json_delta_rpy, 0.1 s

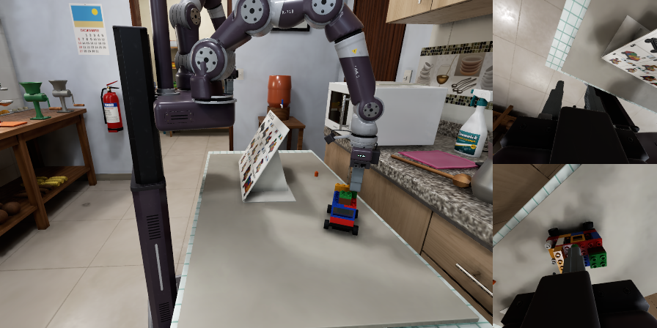R 413 -412 944, 0 0 -100, -66 -75 0, 0. L 266 361 1139, 0 0 -100, -2 -100 0, 40. Base. Camera -119 -949 1262, 32 88 -34, 94 -34 1

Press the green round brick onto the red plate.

{"right": {"position": {"x": 0.1, "y": -0.1, "z": -1.4}}, "left": {"position": {"x": -0.3, "y": 0.3, "z": 0.0}}}
